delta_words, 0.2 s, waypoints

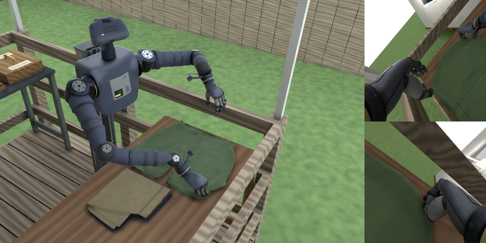R 121 1212 1076, 26 95 -17, 79 -31 -53, 0, tips 21 44 80, 18 46 124, 6 44 75, -10 40 66, -22 38 60. L 177 979 1462, 5 100 -7, -59 9 80, 50, tips 15 -14 124, 21 -79 125, 4 -80 126, -12 -80 122, -27 -81 109. Base. Camera 1224, 1 59 81, 100 -2 0

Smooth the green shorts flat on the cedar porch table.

R right 2 near 4 ccw 1t500500500i499501501m500500500r500500500l500500500 L right 0 tipaway 0 open 1t500500500i500501500m500501500r500501500 B499500500
